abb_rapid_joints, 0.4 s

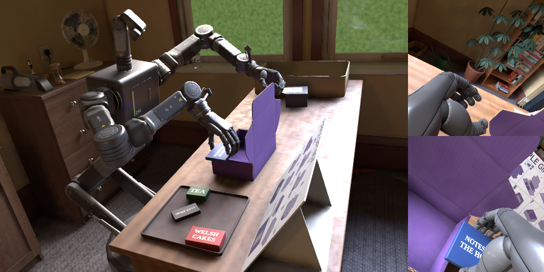R joints 93 43 -76 116 55 -91 73, 519 -145 908, 0 0 -100, 100 -7 0, 70, tips 15 2 125, 21 87 125, 4 87 125, -12 88 122, -28 83 109. L joints 144 62 -148 109 9 -7 173, 598 240 998, 37 -83 -41, -91 -41 2, 32, tips 15 -23 124, 21 -70 126, 4 -70 125, -12 -70 121, -27 -72 109. Torso joints 193. Base. Camera 933 -1063 1446, -42 80 -43, 90 41 -12
T_ROB_R: MoveAbsJ [92.8,42.7,-75.9,116.1,54.7,-91.0,72.9], vmax, fine, tool0;
T_ROB_R: g_MoveTo 69.7;
T_ROB_R: Set_thumb [15.4,2.5,124.5];
T_ROB_R: Set_index [20.8,86.9,125.2];
T_ROB_R: Set_middle [4.0,87.4,125.4];
T_ROB_R: Set_ring [-12.5,87.9,121.7];
T_ROB_R: Set_little [-27.5,83.4,109.1];
T_ROB_L: MoveAbsJ [143.7,61.8,-147.6,108.6,9.2,-7.0,173.5], vmax, fine, tool0;
T_ROB_L: g_MoveTo 31.9;
T_ROB_L: Set_thumb [14.8,-23.3,123.9];
T_ROB_L: Set_index [21.3,-70.3,125.7];
T_ROB_L: Set_middle [4.4,-70.1,125.0];
T_ROB_L: Set_ring [-12.3,-70.4,121.4];
T_ROB_L: Set_little [-27.1,-72.2,108.9];
Set_torso [193.4];
Set_base [0.0,0.0,0.0];

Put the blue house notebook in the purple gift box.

T_ROB_R: MoveAbsJ [93.5,24.7,-79.2,106.2,51.2,-95.5,81.0], vmax, fine, tool0;
T_ROB_R: g_MoveTo 55.2;
T_ROB_R: Set_thumb [15.2,14.7,124.6];
T_ROB_R: Set_index [20.8,80.2,125.2];
T_ROB_R: Set_middle [4.1,82.8,125.1];
T_ROB_R: Set_ring [-12.4,86.3,121.6];
T_ROB_R: Set_little [-27.5,83.9,109.1];
T_ROB_L: MoveAbsJ [143.1,61.9,-147.3,108.6,9.0,-7.1,173.4], vmax, fine, tool0;
T_ROB_L: g_MoveTo 32.2;
T_ROB_L: Set_thumb [15.4,-23.3,123.8];
T_ROB_L: Set_index [22.1,-70.0,125.7];
T_ROB_L: Set_middle [4.4,-70.2,125.0];
T_ROB_L: Set_ring [-12.3,-71.3,122.1];
Set_torso [194.9];
Set_base [0.0,0.1,0.0];
